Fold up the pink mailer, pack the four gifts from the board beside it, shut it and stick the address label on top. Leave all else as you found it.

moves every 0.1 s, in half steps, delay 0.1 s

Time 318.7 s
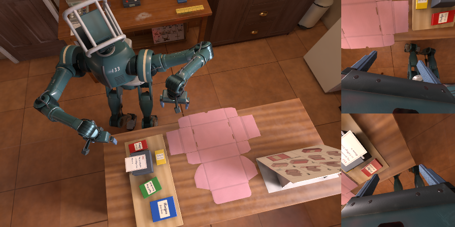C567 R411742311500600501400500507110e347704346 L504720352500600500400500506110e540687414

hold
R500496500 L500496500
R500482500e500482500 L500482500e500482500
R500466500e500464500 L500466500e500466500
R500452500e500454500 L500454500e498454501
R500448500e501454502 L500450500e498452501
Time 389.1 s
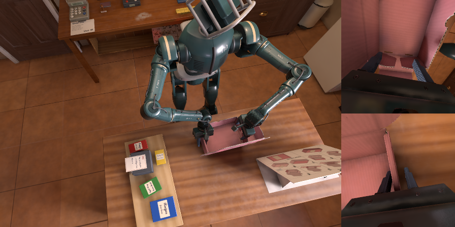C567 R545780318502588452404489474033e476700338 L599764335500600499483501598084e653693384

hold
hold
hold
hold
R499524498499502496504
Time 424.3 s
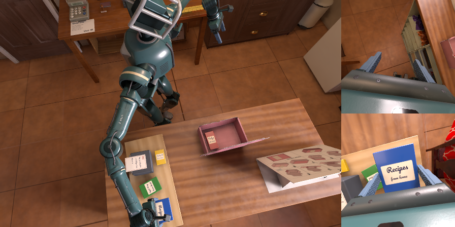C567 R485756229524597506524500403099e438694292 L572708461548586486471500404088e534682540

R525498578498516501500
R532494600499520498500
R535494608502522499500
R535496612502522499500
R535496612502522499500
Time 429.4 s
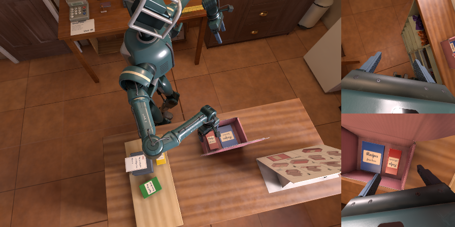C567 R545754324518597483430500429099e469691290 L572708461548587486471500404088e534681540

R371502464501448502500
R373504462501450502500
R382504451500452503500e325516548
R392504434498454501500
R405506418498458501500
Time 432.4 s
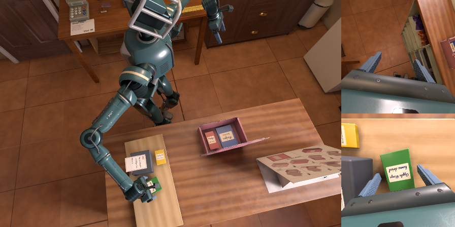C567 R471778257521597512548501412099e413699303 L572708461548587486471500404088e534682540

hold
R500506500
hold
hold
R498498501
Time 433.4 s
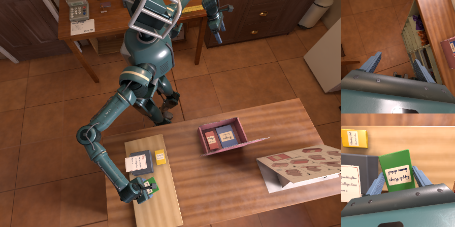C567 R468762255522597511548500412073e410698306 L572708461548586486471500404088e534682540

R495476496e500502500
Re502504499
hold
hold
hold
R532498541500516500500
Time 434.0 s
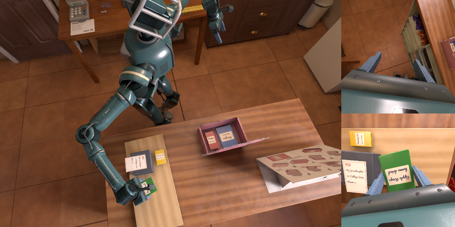C567 R467756254522597512548500412073e409698307 L572708461548587486471500404088e534682540

R563496583500530500500
R574494602498536501500e478502521
R573496600500538500500
R575496599502538499500
R573498600502536499500
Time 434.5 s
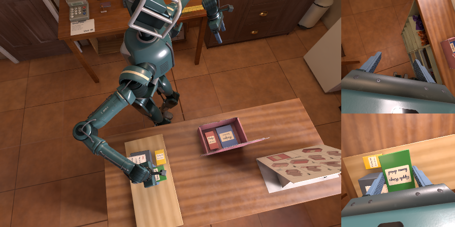C567 R481755274523597505524499403073e405697310 L572708461548586486471500404088e534681540

R573496600502536499500e521500481
R573496600502538499500
R574496597502538499500
R575496596502538499500
R581496587502540499500
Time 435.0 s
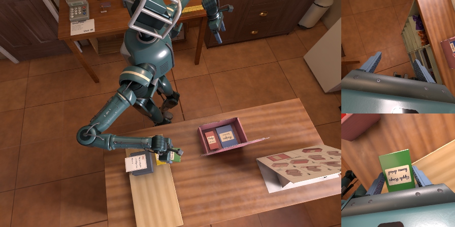C567 R501755300524597497490499400073e413695303 L572708461548586486471500404088e534682540

R589496574502542499500
R599498557502544499500
R609498543502546499500
R616498536502548499500e664484482 Le500500500
R619500533500550497500e659480500
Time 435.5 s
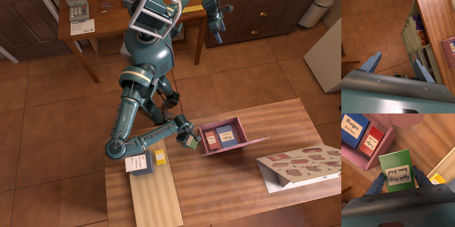C567 R526754319521597488453499412073e449693290 L572708461548586486471500404088e534682540

R620498531500550497500
R617498530502548499500
R617498530502548499500
R617500530499548498500
R614506530499548498500
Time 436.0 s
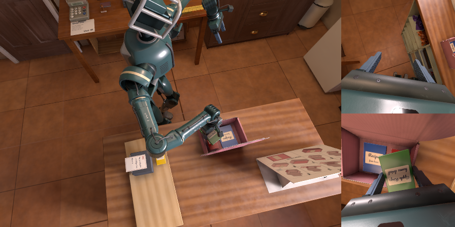C567 R561754328513597480416500446073e496690299 L572708461548586486471500404088e534682540

R605514524502546499500e599508567
R582538513502534499500
R557564501499520498500
R531594492499508498500
R512608489
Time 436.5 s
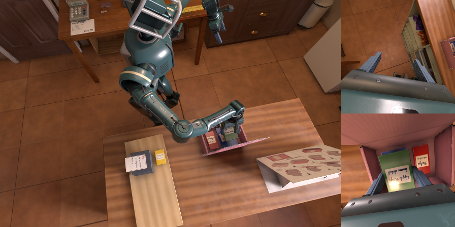C567 R582762333506597477404499473073e513694312 L572708461548586486471500404088e534682540

R501588492e505542511
R499554496e502520506
R499524498
hold
hold
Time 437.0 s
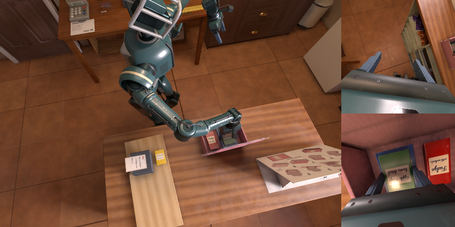C567 R584780331506597476403500474073e515703315 L572708461548587486471500404088e534682540

R499502498500500500514
R499502498500500500511
hold
hold
R499494498
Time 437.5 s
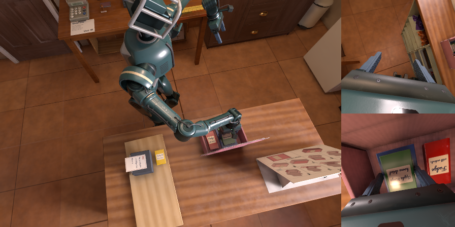C567 R584780331506597476403500474084e515703315 L572708461548586486471500404088e534682540

R498450501
R498400504
R490380510e486440480
R475386513499496498500e479442478
R455396512495478496500e460444464
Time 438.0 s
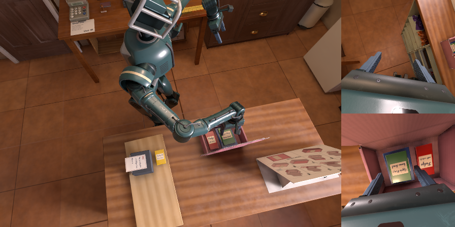C567 R582760333507597476404500473084e513695312 L572708461548586486471500404088e534682540

R437404508493458493500
R422412504489448491500
R413414502487446489500
R409416503489446491500
R410416505489446491500
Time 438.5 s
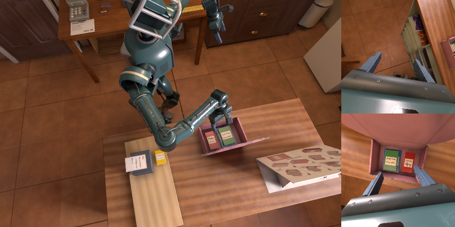C567 R561732334528593475426504433084e490682297 L572708461548586486471500404088e534682540

R410418505489446491500
R410418505489446491500
R410416505489446491500e391494481
R416422506489450491500e397498490
R446452504492468496500
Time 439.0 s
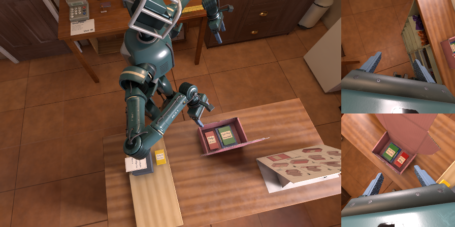C567 R537710336547587484466501406084e462680290 L572708461548586486471500404088e534682540

hold
hold
hold
hold
hold
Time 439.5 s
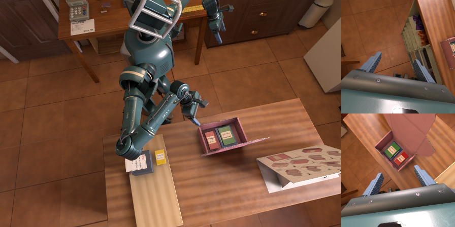C567 R535708336548587486471500404084e459680290 L572708461548587486471500404088e534682540

R500500500
B502502495
B504506488
B507511479
B510515470
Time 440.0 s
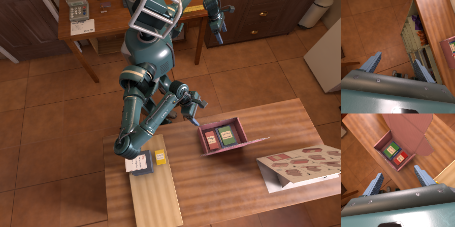C567 R534708335547587485469500405084e458680291 L574708460548586485469500405088e537682540

B513518461
B515522454
B517525447
B520528441
B522530435
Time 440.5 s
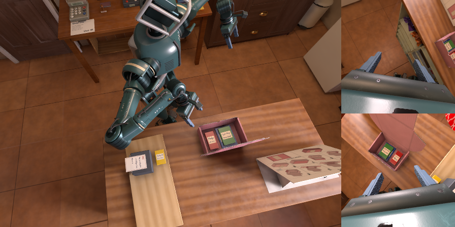C567 R529708333544587477454500411084e448680301 L589708449545586477454500411088e564682535

B524532430
B525534426
B526536424
B526536422
B527536421
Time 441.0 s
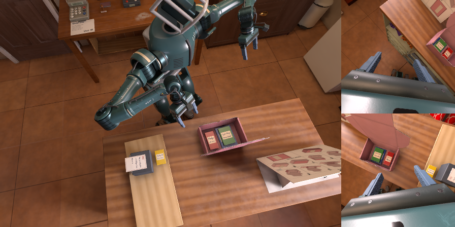C567 R521708331536587466431500427084e434680321 L610708426537587466432500427088e607682517

B527536421
B527536423
B526535425
B524533428
B522531433
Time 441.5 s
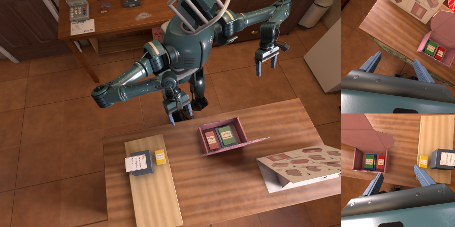C567 R511708331524587456412500452084e425680351 L625708394524587456412500452088e654682476

B521529438
B519527444
B517523450
B514520457
B511516466
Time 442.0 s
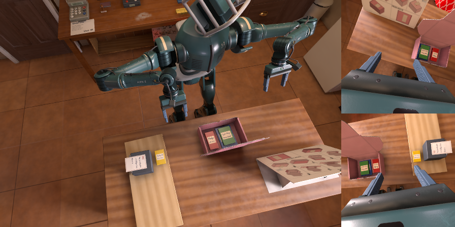C567 R505708332515587453405500470084e425680367 L629708373515587452405500469088e672682451

B508512474
B505508483
B502504492
hold
hold
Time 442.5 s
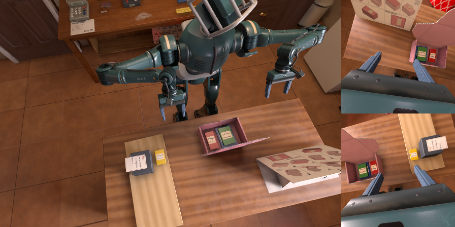C567 R503708333512587452403500476084e425680375 L630708365512587451403500476088e679682437

hold
hold
R485532476506472508525
R470562455511444519500
R461576444513434522500
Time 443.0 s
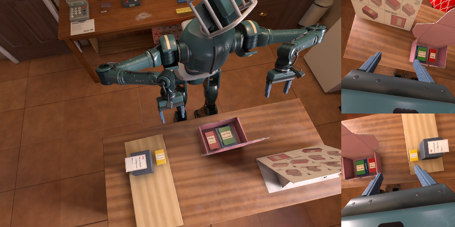C567 R500715329515590458410495457096e423684377 L630708365512586451403500476088e679682438

R462574443513432522500
R464574445513432522500
R462574446513432522500
R462574446513432522500
R461574444512432524500e526504460
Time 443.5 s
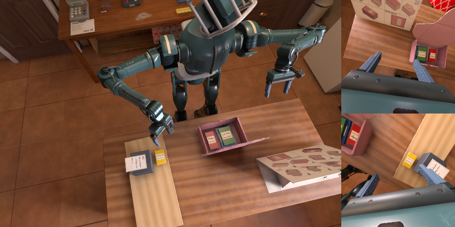C567 R491733315517596479449490415109e424688376 L630708365512586451403500476088e679682438

R459574446512432524500e529500458
R458572444513432522500
R458572444513432522500
R461568449511438522500
R475542468505460514500
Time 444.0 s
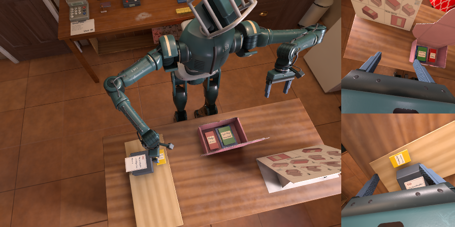C567 R480753301504600498510498401109e432689364 L630708365512586451403500476088e679682438

R491514487502486506500
R499500498
hold
hold
hold
R508526501
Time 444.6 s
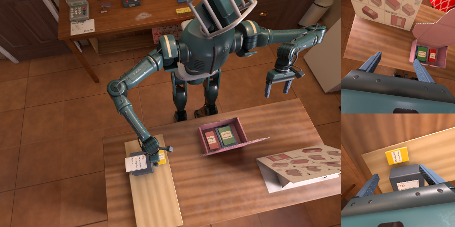C567 R477756298500600500522500402109e436691360 L630708365512586451403500476088e679682438

R517554503
R522568504500502500500
R522566504
R517564503499502498500e514514488
R511564502
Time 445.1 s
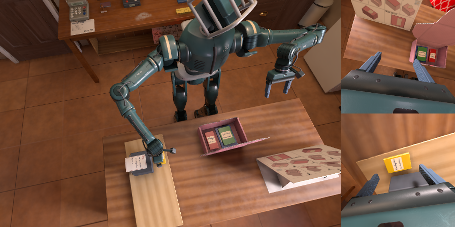C567 R482769299500600500521500402109e439695357 L630708365512587451403500476088e679682438

R504554499
R501540502500500500469
R500520500
hold
hold
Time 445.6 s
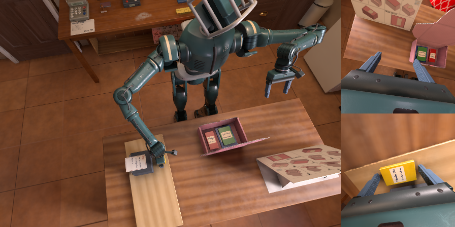C567 R483781299500600500520500402100e441699355 L630708365512586451403500476088e679682437

hold
hold
R499494498
R490454497500500500493
R485406496
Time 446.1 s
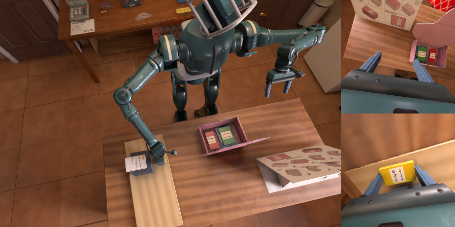C567 R483781299500600500520500402084e441699355 L630708365512586451403500476088e679682438

R479382498500500500504
R476390497
R483434497
R494478499
hold
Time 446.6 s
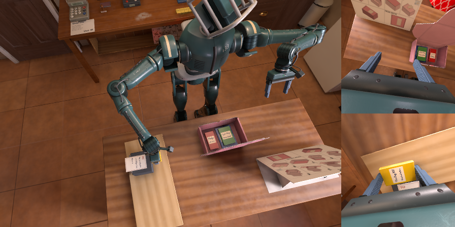C567 R478757298500600500520500402084e436691360 L630708365512586451403500476088e679682438

hold
hold
R545498525500520500500e505490497
R591494549500540500500e512486489
R610490559500546500500
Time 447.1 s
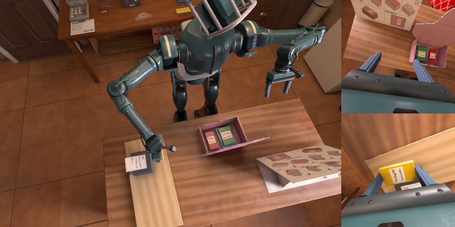C567 R484756301500600500510500400084e436691359 L629708365512586451403500476088e679682437

R609492557500546500500
R608496556502546499500
R611496549502546499500e553492460
R613496542500548497500e566490455
R616496536499548498500
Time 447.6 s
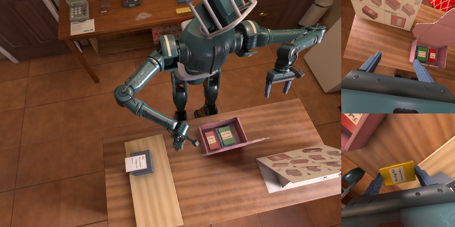C567 R514754316500600500468500405084e446689351 L629708365512587451403500476088e679682438

R618498532499548498500
R620500531502548499500
R618500529502548499500e602496464
R618500529499548498500
R618500529499548498500
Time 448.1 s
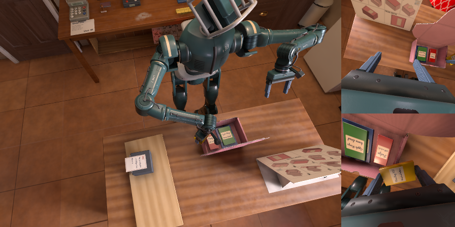C567 R545754325499600500430500429084e470688340 L630708365512586451403500476088e679682437

R618500529500548497500
R617502527500548497500e613502496
R611508525499546498500e608506504
R591526514499538498500e587516509
R568552503499528498500e571528511
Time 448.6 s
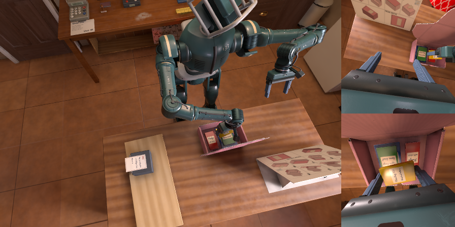C567 R576755332499600500406500465084e500689338 L630708365512587451403500476088e679681438

R540582494499514498500
R517598490
R503582493500500500500
R500552497
R499524498
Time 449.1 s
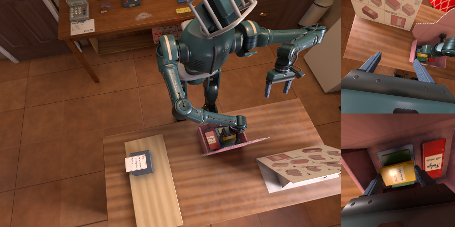C567 R584775331500600500403500474084e512700341 L630708365512587451403500476088e679682437

hold
hold
R497502500500500500514
R497502500500500500510
hold
hold
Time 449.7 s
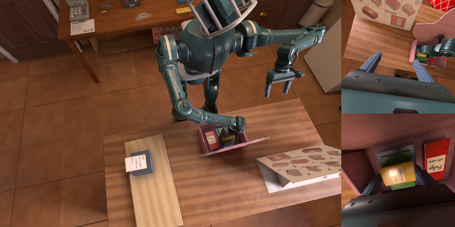C567 R584777331500600500403500474093e512702341 L630708365512586451403500476088e679682438

R500492500
R500448503
R496402505499500498476e479442491
R478392503496500498500e465432488 Le499498498
R457408498493498497500e443438489
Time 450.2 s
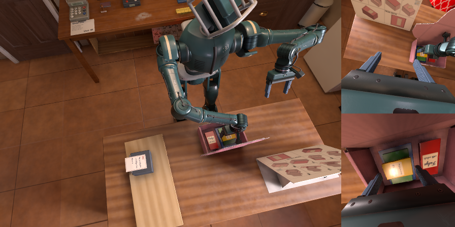C567 R584767332500600500403500474085e510696340 L630708365512586451403500476088e679682438

R428434485487494495500
R406454471479490491500
R392466461473490490500
R384472457473490490500 L501504494500502500482
R384472454473490490500e363486528 L509528461498510501500
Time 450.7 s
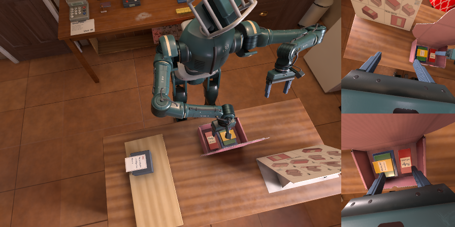C567 R560749325509598481406502467070e477684339 L630708365512586451403500477088e679682438

R386472456473490490500e368488542 L518556426497520502500
R386472456473490490500e368496556 L526570408497526502500
R387474455473490490500e372508568 L526570405496526501500
R397474448473490490500e392514572 L525568407494526502500
R415480438476486490500e417516566 L523568408494526502500
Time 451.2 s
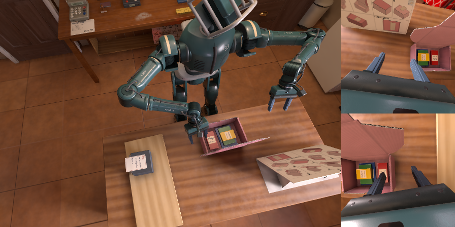C567 R533742314521590461409503458070e448683351 L634722347502586449400498493070e679686434

R451490420485474493500 L525568407494526502500
R485498403497464495500 L522564403494526502500
R517506392502470499500 L512550396497518502500e482508429
R540508401500482500500 L500532400497508502500e475500420
R545504453 L478512442e481500445
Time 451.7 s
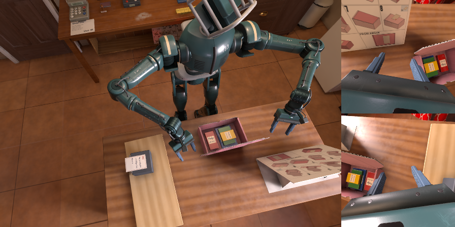C567 R522740292536584459421504439070e440686356 L640739322488584447401496516070e676690420

R536500513 L462502495
R517494549 L463492534499500498500
R505494555499498498500 L471492545499502498500
R515496556500492497500 L460494540500508503500
R528496554500486497500 L450494533500514503500
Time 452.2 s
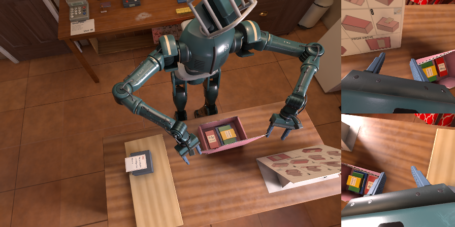C567 R528740293538583459424503436069e443686354 L633740321488583446402497518068e675690417

R542496549500476497500 L441496520500524503500
R549500539500464497500 L441498507498534504500
R551500520501448494500 L447498491496552508500
R550498504499434488500 L455494478493568510500
R556496502496426481500 L452492473486574515500
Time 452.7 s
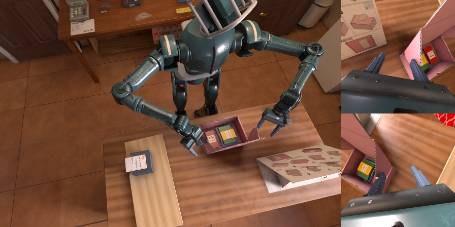C567 R539739303552581475450506414070e445689352 L619739323467581452413494549069e674693414

R561498506496424473503 L444496476482576523503e482530461
R563500509497426465503 L442498477478572531503
R560502509500432458483 L445498478478566538482
R552502507502450457500e555558478 L452500480482550540500
R542500507506468459471 L461498483483532539472
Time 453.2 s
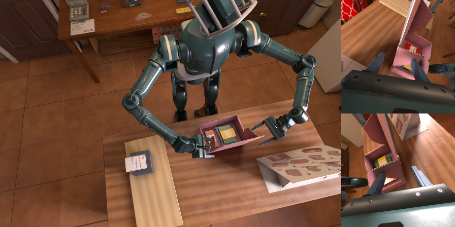C567 R555739304578561518515509402064e458704345 L605739317424560476463491593063e667705401

R530498504506486464500 L472498488487514534500
R523500501507498468474 L480502489490502531475
R517502496503502480500 L489502488
R510502493501502494490 L496502488499498506477
R506502491500500500483 L502500489
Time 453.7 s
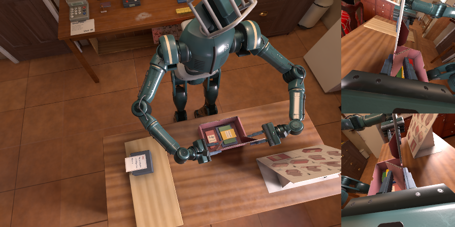C567 R561738304589537527526508404026e463713345 L599738314410538480475491596026e663713399

R502502489500500500490 L504502492500498500491
R498502494497502500492 L504502495497498500495
R498500501497502500494 L503502500496500498500
R498500501498500501493
L503502498
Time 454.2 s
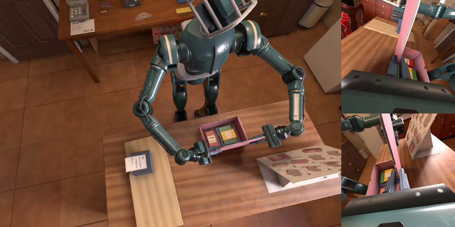C567 R562738303589537527526507404008e464713345 L599738313409537480476492597007e662714398

hold
hold
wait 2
R496502512485500496500 L500502510485496496500
R492502527469500490500 L497502524469496490500
R488506542453500489500 L492508537454496486500e538504564
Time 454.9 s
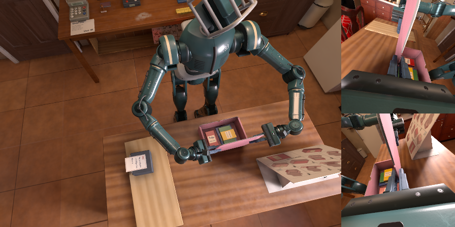C567 R561738305590537523526496404007e460714347 L598738315410537476476504597007e665715402

R486512549444500486500e431512541 L491512546442496484500
R485520555436500482500 L489522550436496482500
R485528555433500481500 L490528549431496482500
R486534549434500483500 L492536545434496483500
R489534540441500486500 L494536536442496484513
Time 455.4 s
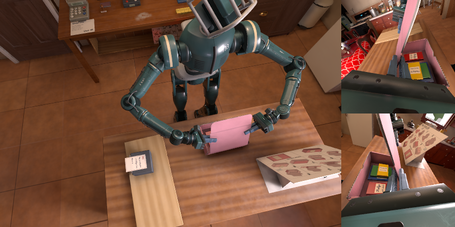C567 R558743318595531504521445419007e446719357 L595743328415531458480555581008e671718418

R492522523464500491500 L498524518464496491500
R496508508
hold
L505498504500498500512
L534486520e515478528
